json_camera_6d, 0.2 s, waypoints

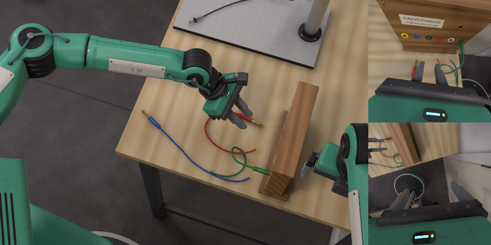R 287 119 992, 1 40 92, 91 38 -17, 110. L 153 -10 1333, 60 56 57, -44 83 -35, 28. Base. Camera 1333, -1 -40 -92
{"right": {"position": [0.287, 0.119, 0.992], "rotation": [0.418, -0.835, 0.357, 0.908, 0.382, -0.170], "gripper": 0.110}, "left": {"position": [0.153, -0.010, 1.333], "rotation": [0.666, 0.037, -0.745, -0.440, 0.826, -0.352], "gripper": 0.028}, "base": [0.000, 0.000, 0.000]}

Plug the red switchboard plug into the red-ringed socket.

{"right": {"position": [0.287, 0.119, 0.992], "rotation": [0.418, -0.835, 0.358, 0.908, 0.382, -0.169], "gripper": 0.110}, "left": {"position": [0.151, -0.031, 1.376], "rotation": [0.655, 0.046, -0.754, -0.456, 0.820, -0.347], "gripper": 0.028}, "base": [0.000, 0.000, 0.000]}
